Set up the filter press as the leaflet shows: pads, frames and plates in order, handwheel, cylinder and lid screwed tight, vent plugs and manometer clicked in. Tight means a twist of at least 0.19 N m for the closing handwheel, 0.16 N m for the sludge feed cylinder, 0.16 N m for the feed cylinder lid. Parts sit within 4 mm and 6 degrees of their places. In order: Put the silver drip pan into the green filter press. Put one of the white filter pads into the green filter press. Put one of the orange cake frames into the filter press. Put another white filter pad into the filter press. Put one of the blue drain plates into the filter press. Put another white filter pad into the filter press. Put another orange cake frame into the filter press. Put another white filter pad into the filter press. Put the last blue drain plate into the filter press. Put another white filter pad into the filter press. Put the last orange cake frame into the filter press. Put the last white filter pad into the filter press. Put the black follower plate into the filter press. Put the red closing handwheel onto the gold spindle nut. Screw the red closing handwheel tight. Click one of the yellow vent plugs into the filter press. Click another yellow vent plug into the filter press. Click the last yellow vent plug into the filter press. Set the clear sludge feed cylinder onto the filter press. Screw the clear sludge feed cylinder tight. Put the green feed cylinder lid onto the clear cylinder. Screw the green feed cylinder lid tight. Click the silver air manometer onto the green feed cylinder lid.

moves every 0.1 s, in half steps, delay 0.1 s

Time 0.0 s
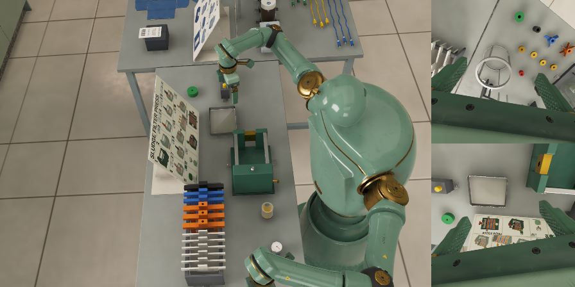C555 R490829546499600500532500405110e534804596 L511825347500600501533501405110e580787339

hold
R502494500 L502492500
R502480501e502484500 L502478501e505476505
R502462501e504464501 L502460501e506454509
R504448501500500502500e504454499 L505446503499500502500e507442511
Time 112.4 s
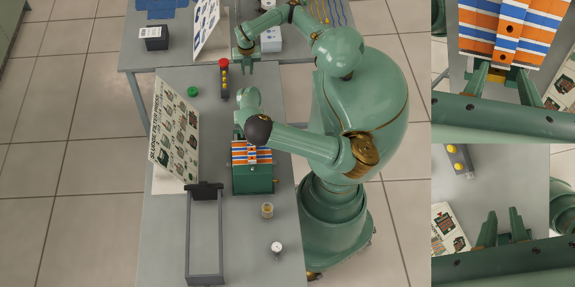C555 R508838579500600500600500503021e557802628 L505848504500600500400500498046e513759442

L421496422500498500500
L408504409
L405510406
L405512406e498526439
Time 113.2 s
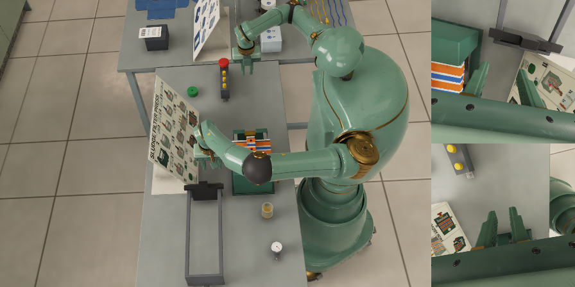C555 R508838579500600500600500503021e557802628 L467852466501600500400501497046e511771417

L462526464
L484516485
L495504497
hold
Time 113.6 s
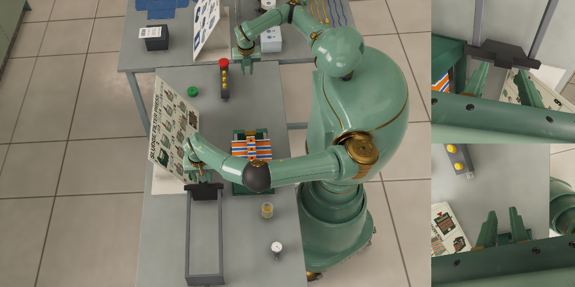C555 R508838579500600500600500503021e557802628 L461856461501600500400501497046e511776416

hold
L502516501500500502500
L502534501
L502540501502498501500
L500536500
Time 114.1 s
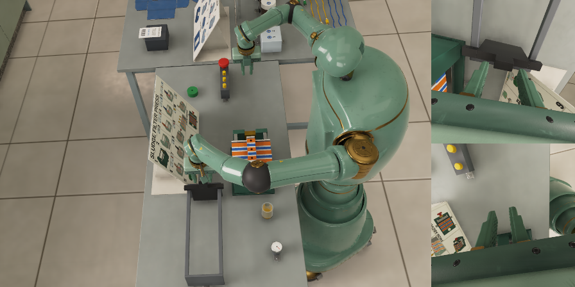C555 R508838579500600500600500503021e557802628 L462862461500600500400500497046e510779416

L500524500
L500514502500500500460
L502504501500500500460
L502502500500500500468
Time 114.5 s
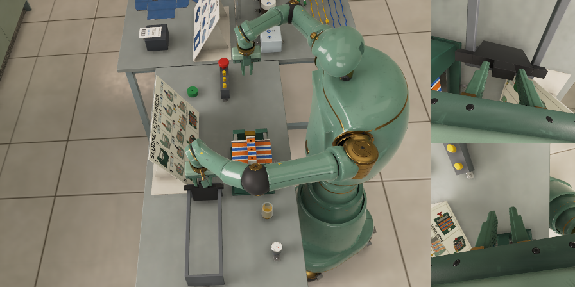C555 R508838579500600500600500503021e557802628 L461865461500600501400500496032e510781417

hold
hold
hold
L500480500e500482502
L500454500e504462499
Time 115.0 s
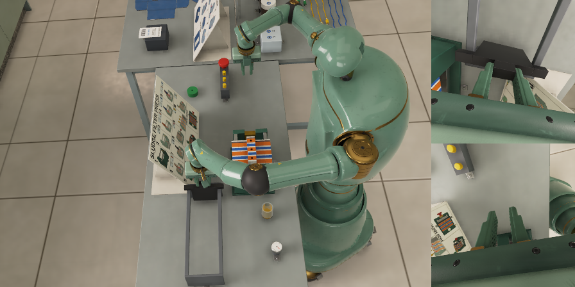C555 R508838579500600500600500503021e557802628 L462864461500600501400500496032e510780416

L500416500
L502388500498500500500
L504376501
L510380508
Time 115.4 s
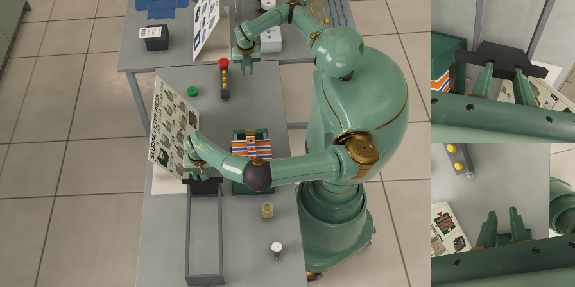C555 R508838579500600500600500503021e557802628 L462847461499600500400499496032e513768415

L527390528
L547402548e521430518
L566420568e521432528
L579438582e519442535
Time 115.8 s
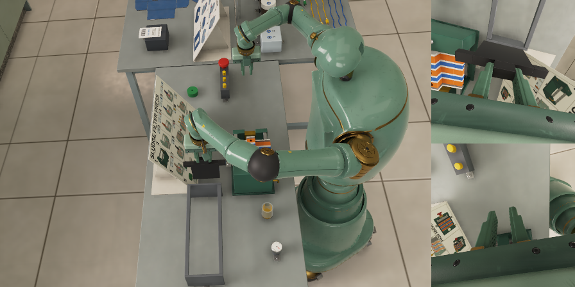C555 R508838579500600500600500503021e557802628 L468825469499600500400499496032e517754417

L586460590e516452541
L588478592e514460548
L591496593502500500500e509470555
L592508593e509476564
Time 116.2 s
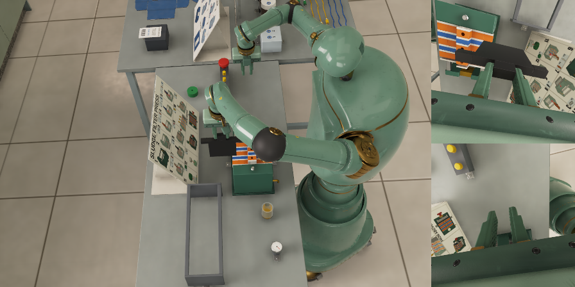C555 R508838579500600500600500503021e557802628 L486818488499600500400499497032e520745428

L590518589
L582520583
L563518563
L543514541
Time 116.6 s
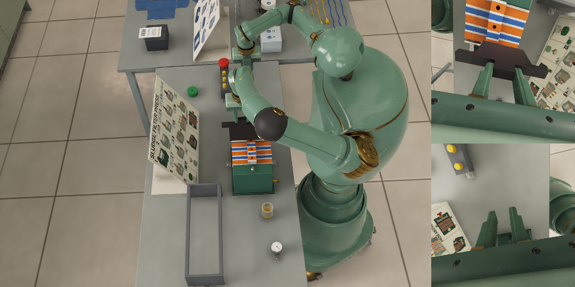C555 R508838579500600500600500503021e557802628 L505822508499600501400499496032e521743442

L521506520
hold
hold
hold
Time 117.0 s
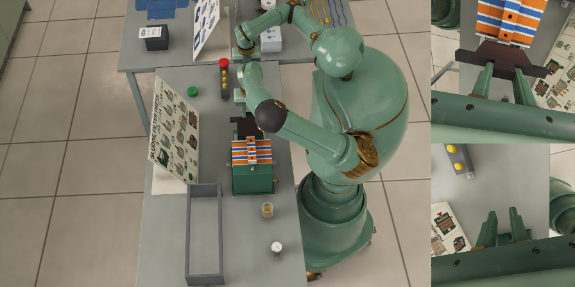C555 R508838579500600500600500503021e557802628 L507824510499600501400499497032e521743444

L500518502
L501544504
L503578503500502498500
L502600501e475552523
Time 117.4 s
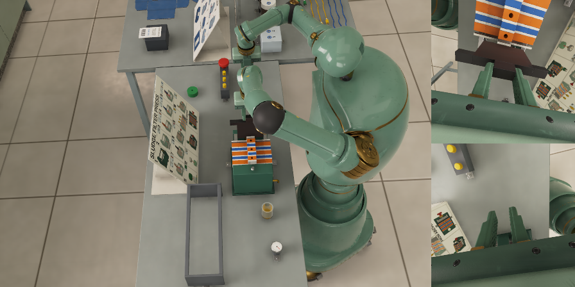C555 R508838579500600500600500503021e557802628 L507833511500600501400500497032e518748446

L502602500e477554524
L502588500e482548519
L503566497e487538515
L503544495e491526506
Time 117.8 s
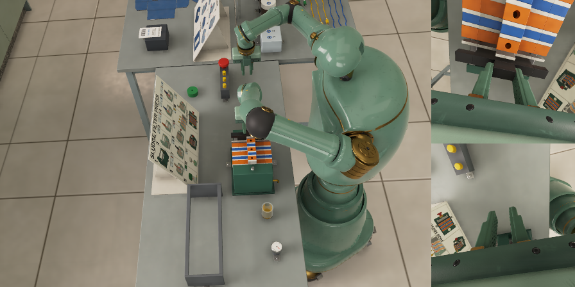C555 R508838579500600500600500503021e557802628 L507854511500600500400500497032e514759451

L501524487e494512493
L502508483e499496488
L501500485
L501496494500500500500
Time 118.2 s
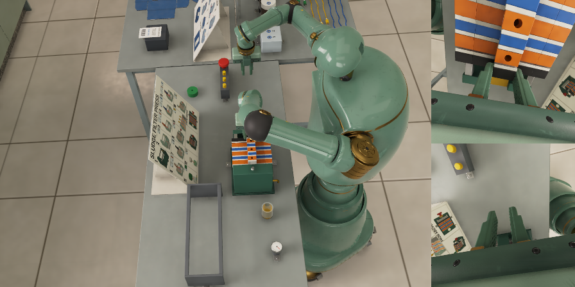C555 R508838579500600500600500503021e557802628 L508856508500600501400500497032e514760449

hold
hold
L502500500500500500514
hold
hold
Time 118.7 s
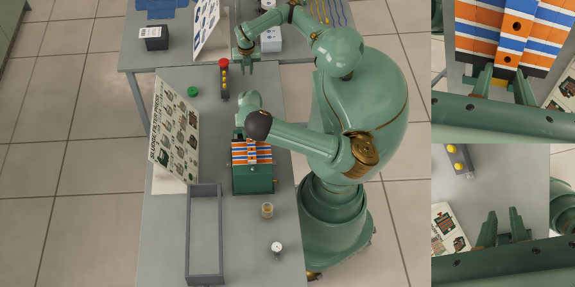C555 R508838579500600500600500503021e557802628 L508856508500600501400500497046e514760449

hold
L500496500
L500484500
L500470500
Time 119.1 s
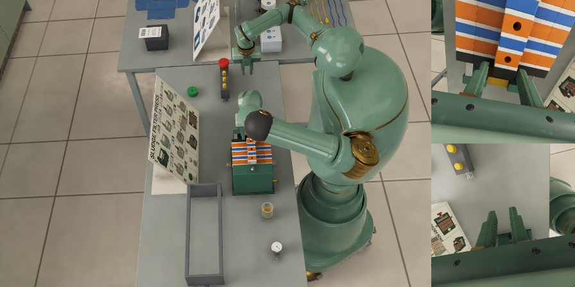C555 R508838579500600500600500503021e557802628 L508854508500600501400500497046e514759449

L501454498
L501444498
L500450500
L500464500
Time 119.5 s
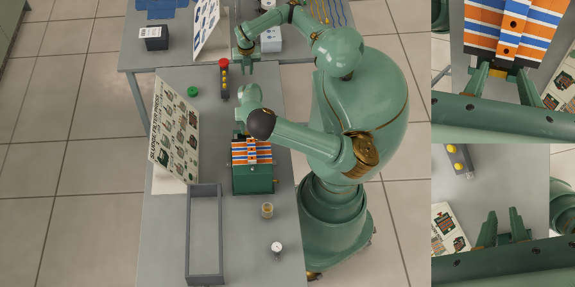C555 R508838579500600500600500503021e557802628 L508844508500600501400500497046e516753446

L500482500
L502494500
L502498500
hold
B500499501
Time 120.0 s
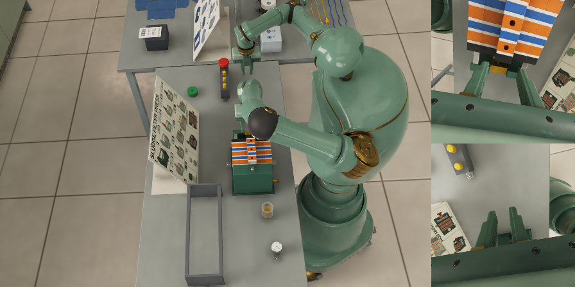C555 R508838579500600500600500503021e557802628 L508842508500600501400500497046e516752445

B500494510
B499485527
B499476544
B499470555
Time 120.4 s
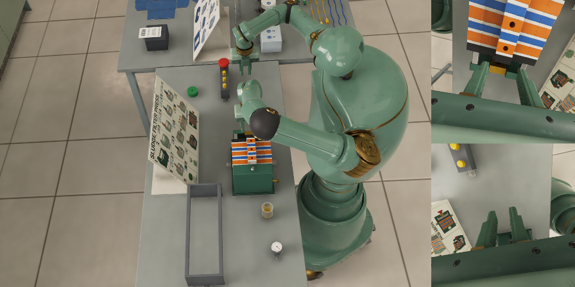C555 R502838577500600501599500510021e548802631 L507842507500600501401500490046e520752445

B499468559
B499469556
B500475546
B500485529
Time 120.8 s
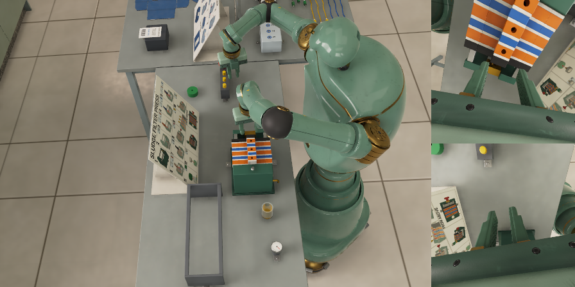C555 R491838574500600500597500525021e526802633 L506842505500600501403500475046e529752446

hold
hold
hold
hold
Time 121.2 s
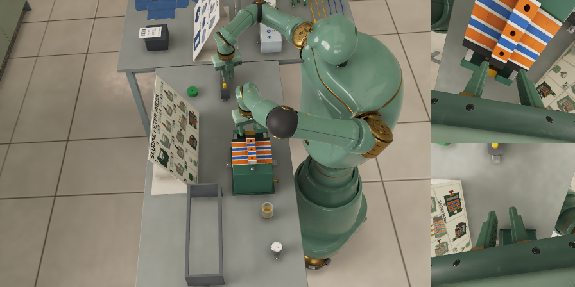C555 R488838573500600500596500528021e524802633 L506842504500600501404500472046e530752446

hold
hold
hold
R499506515500508500540 L507498480
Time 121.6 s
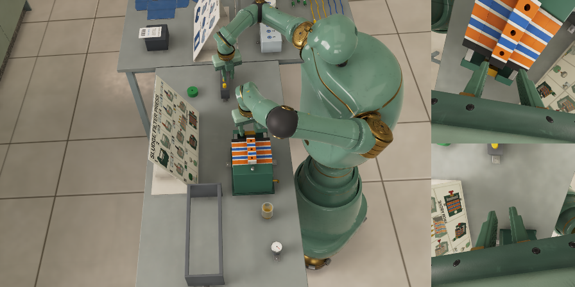C555 R488838573500600500596500528021e524802633 L506842504500600501404500472046e530752446

R498514533500516500540 L512498458
R495526557500530500532 L520496429
R494534576500540502500 L528496405
R492542593500548502500 L532496387
